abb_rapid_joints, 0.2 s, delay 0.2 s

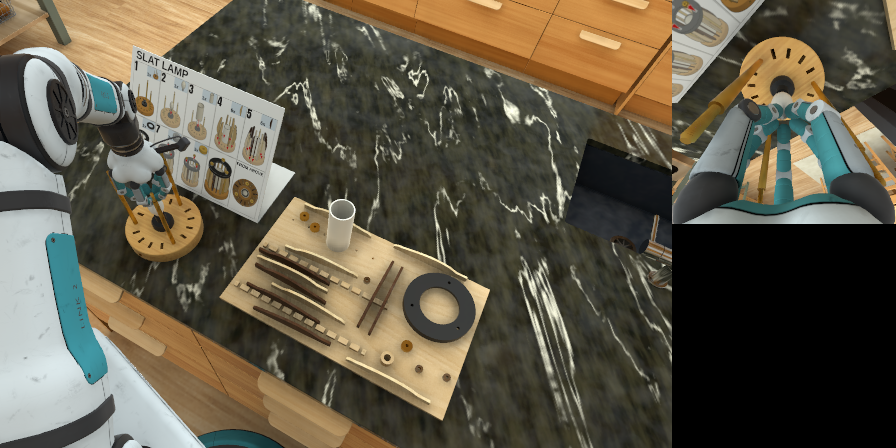R joints -56 51 83 0 46 -136, 402 512 152, -1 -1 -100, -98 -21 1, 14, tips 0 -16 147, 15 -5 147, 9 12 146, -9 12 147, -14 -5 146. Torso joints 913. Base. Camera 190 -143 954, 45 32 -83, 66 -75 7
MoveAbsJ [-56.1,51.2,83.5,0.1,45.8,-136.1], vmax, fine, tool0;
g_MoveTo 14.5;
Set_thumb [0.0,-15.6,146.7];
Set_index [14.6,-4.8,146.5];
Set_middle [8.8,12.2,146.4];
Set_ring [-9.1,12.1,146.6];
Set_little [-13.9,-4.9,146.1];
Set_torso [913.4];
Set_base [0.0,0.0,0.0];

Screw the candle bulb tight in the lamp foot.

MoveAbsJ [-56.1,51.9,83.4,0.2,44.8,-168.1], vmax, fine, tool0;
g_MoveTo 14.7;
Set_thumb [0.0,-15.3,146.9];
Set_index [14.8,-4.8,146.2];
Set_middle [9.1,12.0,146.7];
Set_ring [-9.0,11.6,146.5];
Set_little [-14.4,-4.6,146.0];
Set_base [-0.1,0.0,0.0];
